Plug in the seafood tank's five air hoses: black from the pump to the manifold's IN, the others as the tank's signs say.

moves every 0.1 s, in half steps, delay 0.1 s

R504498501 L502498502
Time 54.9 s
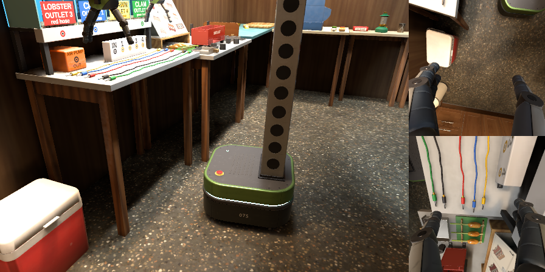C525 R430528720500600500402500521126t500425646i512574647m488574647e490442698 L427529495500600500598500479126t500575645i512426647m488426647e484455540

hold
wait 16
R506500501500500502500t500501500i500499500m500499500 Lt500499500i500501500m500501500
R518518498503500505500t500509500i500491500m500491500 L507498507497504507500t500491500i500509500m500509500
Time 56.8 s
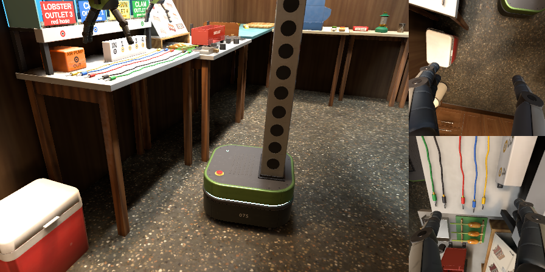C525 R430528720500600500402500521126t500425646i512574647m488574647e490442698 L427529495500600500598500479126t500575645i512426647m488426647e484455540

R536540497509500512500t500512500i500488500m500488500 L516498517495510515500t500488500i500512500m500512500
R564558493514502518500t500511500i500489500m500489500 L535502540490510522500t500489500i500511500m500511500
R589564488517502521500t500510499i500490499m500490499 L554504562487508527500t500489500i500511500m500511500
R611556483517502523500t500511500i500489500m500489500 L568506582487502527500t500489500i500511500m500511500
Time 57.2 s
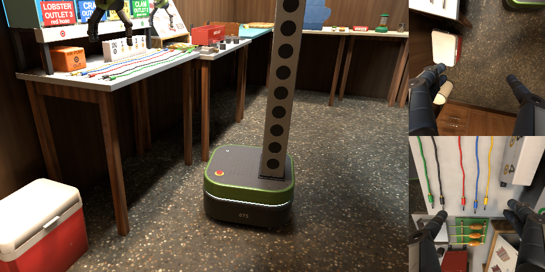C525 R437536719493600506403492521107t500437646i512561647m488561647e500452695 L429529499491600497596508475108t500563646i512438647m488438647e491461544

R621544481517502523500t500511500i500489500m500489500 L574508593489498525500t500489500i500511500m500511500
R625526480517504521500t500512500i500488500m500488500 L575512595490494520500t500489500i500511500m500511500
R625514480518504519500t500511497i500489496m500489496 L575518597493492516500t500489498i500511497m500511497
R625500480518504517500t500511493i500489492m500489492 L573522595494490511500t500489494i500511493m500511493
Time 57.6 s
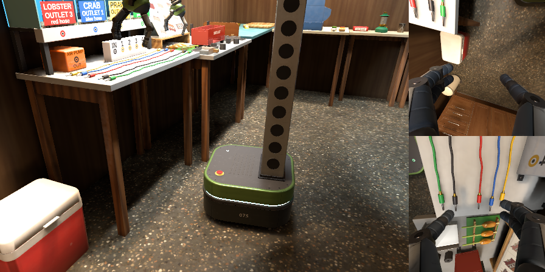C525 R457543716480597516405477521080t500451646i512548647m488548647e529470685 L442531515477597489595520475081t500550646i512451647m488451647e515472558

R627492480517504513500t500512487i500487486m500487486 L572524593496490509500t500488488i500512487m500512487
R627486480515504511500t500512486i500488487m500488487 L572526593493492507500t500488485i500512486m500512486
R627484482514504509500t500511490i500489491m500489491 L574528593494492509500t500489489i500511490m500511490
R625488484515504505500t500511495i500490496m500490496 L574530593490494512500t500489494i500511495m500511495
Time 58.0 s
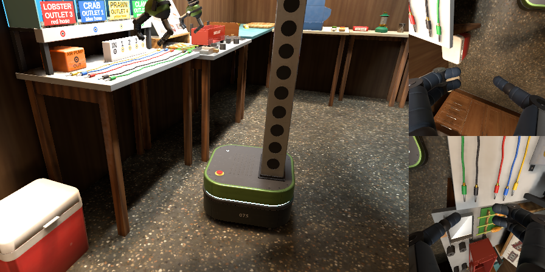C525 R479542713473593526408467521048t500466632i512531633m488531633e556475676 L455535531472595484595525479050t500534633i512468633m488468633e534475567

R622492489515504501500t500510499i500494499m500494499 L572530591491496516500t500490498i500510499m500510499
R607502492514504497500t500505500i500495500m500495500 L564530581491498516500t500494500i500505500m500505500
R585510495511504496500t500505500i500495500m500495500 L552524563493498514500t500495500i500505500m500505500
R553510497t500504500i500495500m500495500 L532516538t500498499i500502499m500502499
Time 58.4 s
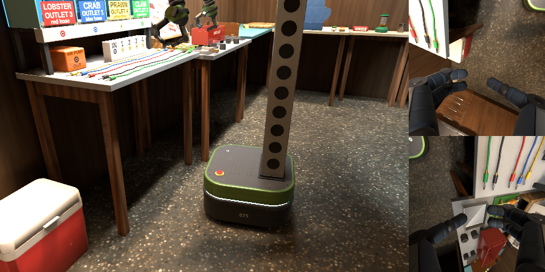C525 R500541711473590535409465520031t500476630i512524631m488524631e578472669 L467540546464591477593532480030t500524630i512477631m488477631e553473570

Rt500506497i500496498m500496498 Lt500491495i500507497m500507497
Rt500502500i500498500m500498500 Lt500497498i500502499m500502499
Rt500506497i500496498m500496498 Lt500492496i500506498m500506498
Rt500499501i500500501m500500501 Lt500501502i500500501m500500501
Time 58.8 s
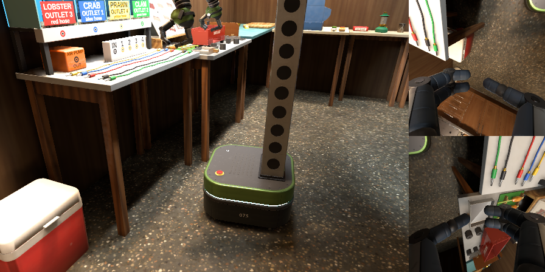C525 R504542711474589537408466520022t500481629i512519630m488519630e583471667 L469542550462589476592534480020t500518627i512482629m488482629e559471568

Lt500503503i500498502m500498502
Li500498502m500498502 B507503497
Lt500502502 B518507492
R498500498 B531512486
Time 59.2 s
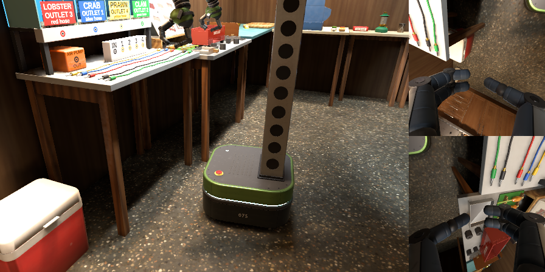C525 R504542711474589537408465520022t500480629i512519630m488519630e582471667 L468541550462589476592534480022t500520629i512481630m488481630e558471568

B542516481
B551519477
B556521474
B558521473
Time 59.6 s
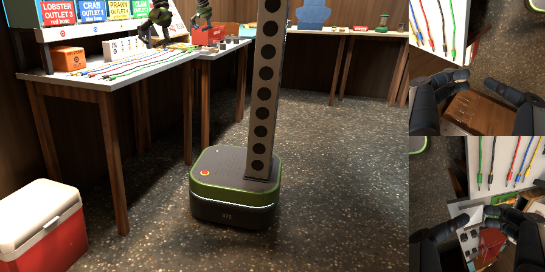C525 R489542711477589539410466526023t500480629i512519630m488519630e567471664 L443542553461589479591534474022t500520630i512481631m488481631e537472566

L504498501501500502500 B557521474
B552519476
B544517479
L506498500 B535513483
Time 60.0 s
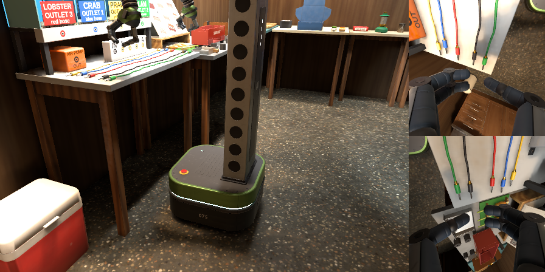C525 R470542713480589540412466533023t500480629i512519630m488519630e545471660 L413542559459589482588534468022t500520630i512481631m488481631e508471565

B524509489
B511504495
hold
hold
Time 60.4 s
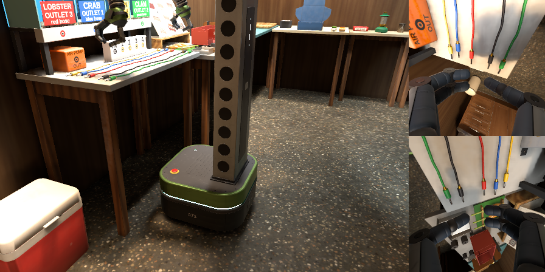C525 R464542715482589541413466535023t500480629i512519630m488519630e535471659 L402542562459589483587534465022t500520630i512481631m488481631e495471565

hold
hold
hold
hold
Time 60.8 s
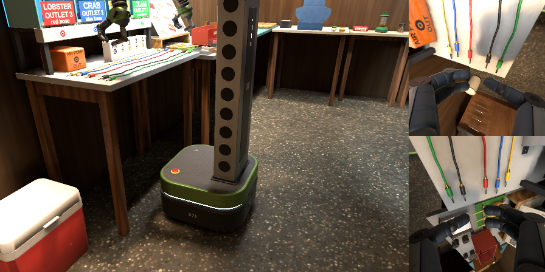C525 R466542715481589541413465535023t500480629i512519630m488519630e535471659 L404542562458589483587535465022t500520630i512481631m488481631e495471565

hold
L502498499
hold
hold
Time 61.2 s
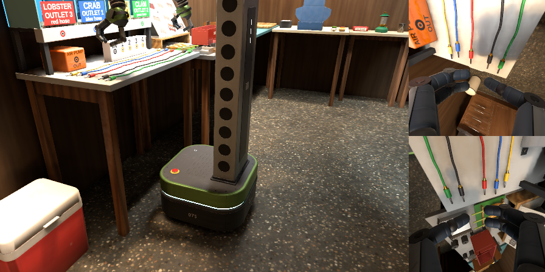C525 R464542715481589541413466535023t500480629i512519630m488519630e535471659 L403542562458589483587534465022t500520630i512481631m488481631e495471565

hold
hold
R474510510497500499500 L474510504501500497500
R448520520494498496500 L445520507502502493500
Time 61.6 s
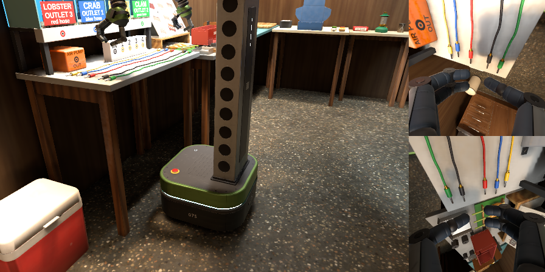C525 R465542715481589541413466535023t500480629i512519630m488519630e535471659 L403542562458589483587534465022t500520630i512481631m488481631e495471565

R419530534493498494500 L413530513503502490500
R404538540491498493500 L396538515502502489500
R396544543491498493500 L391544517501502487500
R398546540491498493500 L393548516501504487500
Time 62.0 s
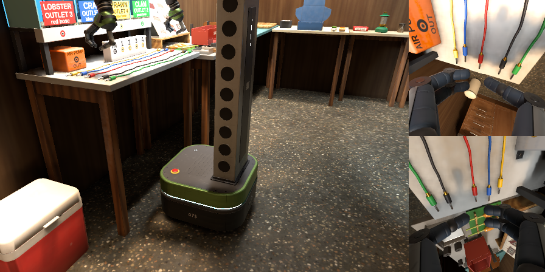C525 R451548721484592536411470536023t500480629i512519630m488519630e522474666 L388548564463592485589530465022t500520630i512481631m488481631e480474568

R401550539491496493500 L396552515503504486500
R407554536489496494500 L403554514504502488500
R421558533489498494500 L414558512502502489500
R436560527491498495500 L431560510503502490500
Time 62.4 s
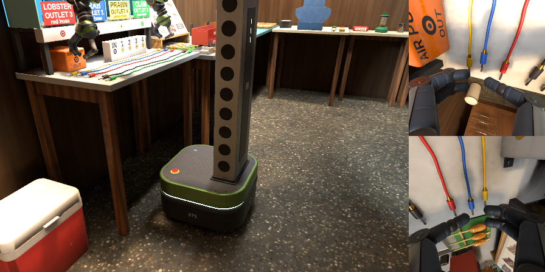C525 R433557728488594530409477535023t500480629i512519630m488519630e500474677 L370558567471595486590523463022t500520630i512481631m488481631e455473571

R458554519494498496500 L455554507502502493500
R478542509497498497500 L478542504502502495500
R494524502 L494524500
R500510500 Li500498500
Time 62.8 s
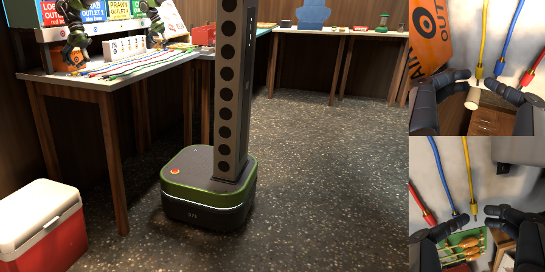C525 R426567731490596527409481535023t500480629i512519631m488519630e484469686 L362567569475596488591519462021t500520630i512483630m488481631e436468573

R502504499498500501500 L498502501i500497501
Li500496501
hold
L496500501i500496500
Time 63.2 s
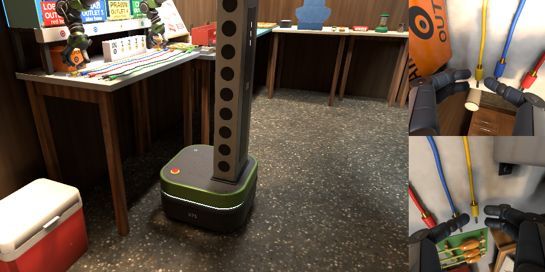C525 R426568731490596526409481535023t500480629i512519631m488519630e482468687 L362568569474596488590520462021t500520630i512482631m488481631e435467573

R500506500 L493504503499494498500
R500512500 L491510504499492498500i500496500
R498518501 L486516503497492499500
R498520501 L484520504i500495501
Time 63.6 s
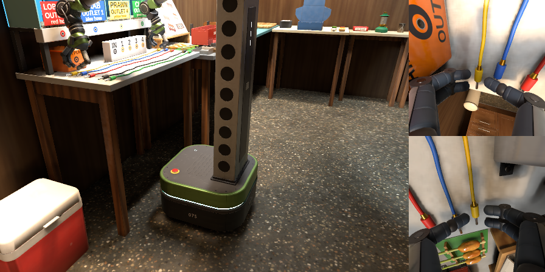C525 R426569731490596526409481536023t500480629i512519631m488519631e481468688 L362569569474596488591521464021t500520630i512482630m488481631e434467573

R498520501 L484528504
R498518501 L484532504499498496500i500494501
R498516501 L486526503
R498516501 Li500492501
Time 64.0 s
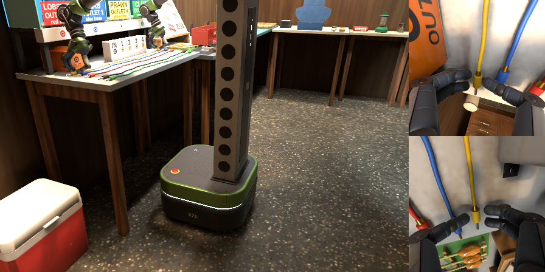C525 R426572731490596526409480535023t500480629i512519630m488519630e478466689 L362573569472595489591522465017t500516627i512484630m488481631e430465573

R496512500 L489512504t500506503
R494510500 L489512504t500507505i500491501
R496510500 L489514504t500509505
R496508500 Lt500509506i500490501
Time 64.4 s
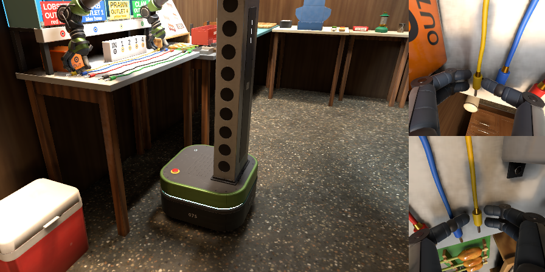C525 R426574731489596526409480535023t500480629i512519630m488519630e476465690 L362573569472595489591522465016t500515626i512483630m488481631e429465573

R496508500 L487516505t500511507
Rt500499501 Lt500512507
Lt500513508i500490501
Rt500498502 Lt500514508
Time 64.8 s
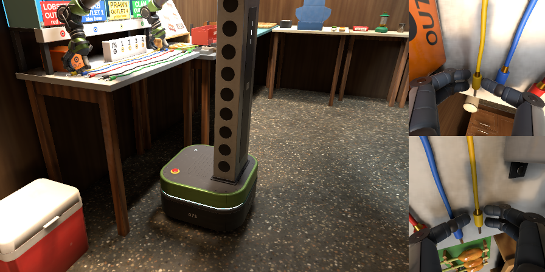C525 R426575731490596526409480536021t500481628i512519631m488519630e474465691 L362573568473596489591522464016t500515626i512482630m488481631e427464573

Rt500497502 Lt500516509
Lt500517509i500490501
Rt500501502i500497500m500497500 Lt500508508i500498501m500503500
Rt500503501i500495500m500495500 Lt500501504i500503500m500505500
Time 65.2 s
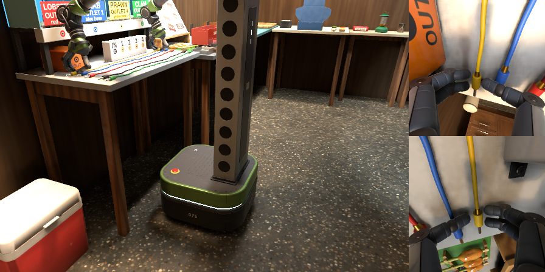C525 R426574731490596526409480536021t500481628i512519631m488519631e474465691 L362573568474596489591521464017t500516626i512482631m488481631e427464574

Rt500503501 Lt500499503i500505500m500505500
Rt500504501i500495500m500495500 Lt500498502i500505500m500505500
Rt500503501i500495500m500501500 Lt500504503i500504501m500505500
Rt500503501i500495500m500501500 Li500499501m500505500
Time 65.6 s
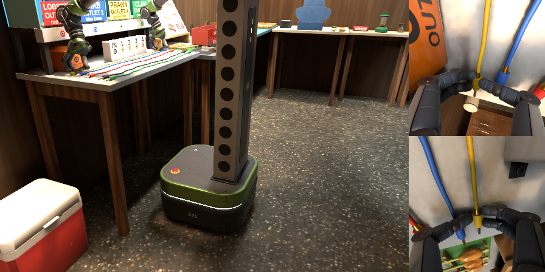C525 R426575731490596526409481536011t500486628i512514631m488514631e475465691 L361574569473596489591521464006t500511626i512490631m488487631e426463574

Rt500499501i500499500m500499500 Lm500502500
Rt500501500i500499499m500497499 Lt500501503i500501499m500501499
Rt500503499i500497498m500495499 Lt500499501i500503498m500502498
Rt500504498i500496498m500495498 Lt500497500i500504497m500503497
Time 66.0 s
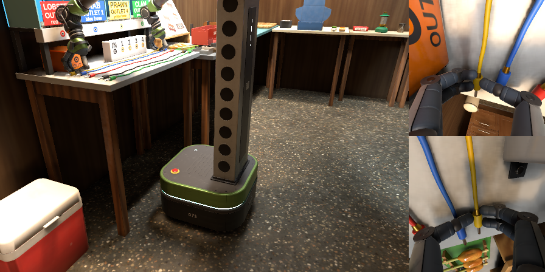C525 R426575731490596526409481536010t500487629i512513631m488515631e475465691 L361574569473596489591521464005t500513626i512492631m488489631e425463574

Rt500504498i500496498
Rm500495498 Lt500498501
Ri500496498 L496512501
hold
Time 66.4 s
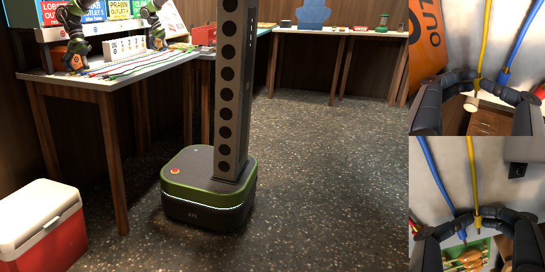C525 R426575731490596526409481536009t500487628i512512631m488514630e475465691 L361574569474596489591521464005t500512626i512492631m488488630e425463574

hold
hold
R496492500t500506497i500494497m500494497 L496504501t500495499i500506496m500505497
R497482499500498500500t500514491i500488493m500488493 L499494503t500488494i500512492m500511494
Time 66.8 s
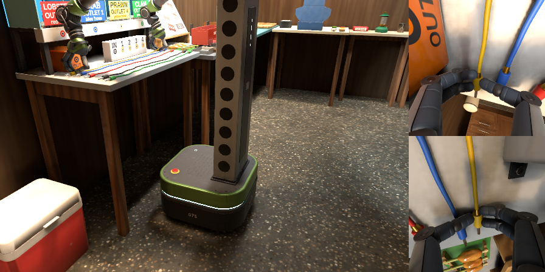C525 R426575731490596526409481536009t500487628i512512631m488514630e475465691 L361574569474596488591521464005t500512626i512492631m488489630e425463574

R506472493500492500500t500521483i500482488m500482489 L520480512499506498500t500481486i500518486m500517489
R521468488502482499500t500521482i500480487m500480487 L544464524497516499500t500479483i500519485m500518488
R531464481502470499500t500519485 L569448544497530499500t500478483m500518488
R535464480502460499500 L584444561497538499500
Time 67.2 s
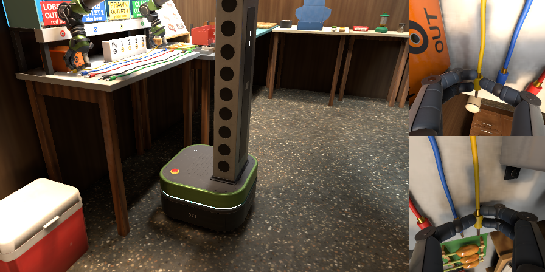C525 R426570730489596526406481529006t500491625i512512631m488514630e481468687 L364570572474596489589520459005t500513627i512492632m488489630e434467574

R532466479500456500500 L582446577500544500500
R527468476502454499500 L573452587500546500500m500519488
R523470476501454497500 L562456594500548500500
R521470472501454497500 L556460598500548500500
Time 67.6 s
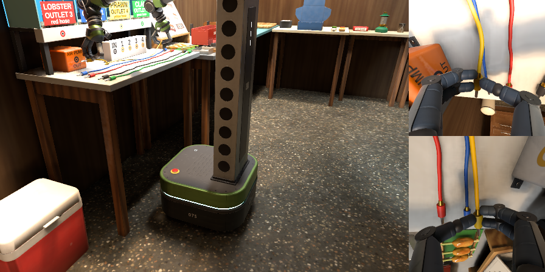C525 R432564726482596522402481503005t500491625i512512631m488514631e494473680 L377561585472596496575520437005t500512627i512492632m488489630e455473574

R520472469501454497500 L553462602502548499500
R519474467502452499500 L551462603502548499500
R516474464502452499500 L549464603500548500500
R513476463500454500500 L543464605500548500500
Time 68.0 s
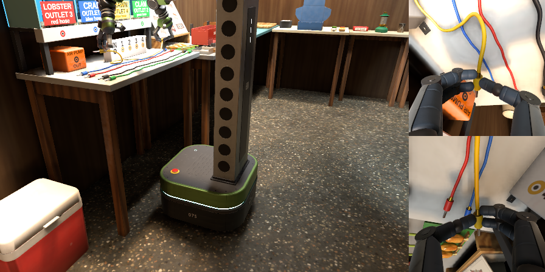C525 R435559721478596517405483475005t500491625i512512631m488514631e504474675 L386554603472596504554519418005t500512626i512492632m488489630e464474573

R509480458499454498500 L542466606500548500500
R505486457501454497500 L538468608502546499500
R496492457501454497500 L535470611502546499500
R493496455502454499500 L533470612502546499500
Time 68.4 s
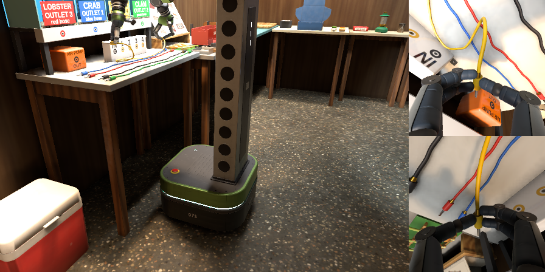C525 R436556713475596511416484449005t500491625i512512631m488514631e512475671 L394548623474596512528519406004t500512626i512492632m488489630e465474574

R486502458500454500500 L531470612502548499500
R485508461499454498500 L530470611502548499500
R478514466499452498500 L527470614502548499500
R475518469500452500500 L525472613500548500500
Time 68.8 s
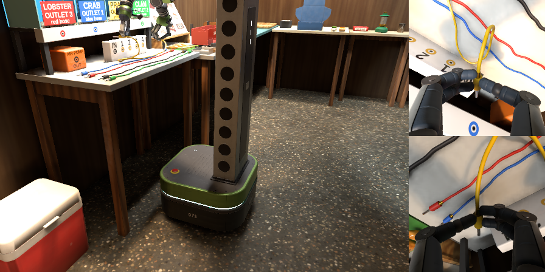C525 R433557706474597503433485427005t500491625i512512631m488514631e516475670 L399543643479596519500519402004t500512626i512492632m488489631e462474580

R472524477502454499500 L521476614500546500500
R470526484502454499500 L517476614502546499500
R472528489502458499500 L509480606502542499500
R476526494500462500500 L503484595502538499500
